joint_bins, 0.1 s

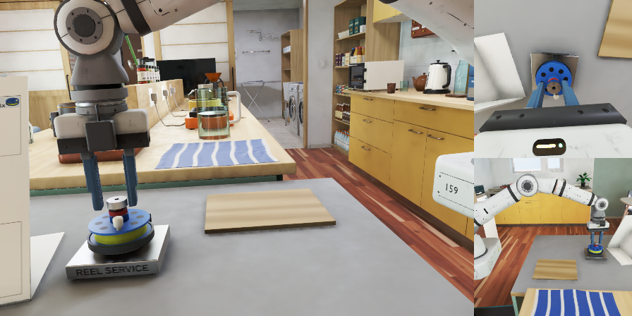R joints 0 56 56 0 68 -90, 769 1 92, 0 0 -100, -100 0 0, 35. Torso joints 478. Base. Camera 685 478 255, -19 -95 -24, -98 20 -5

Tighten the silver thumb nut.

128 129 127 128 128 132 3 128 128 128 128
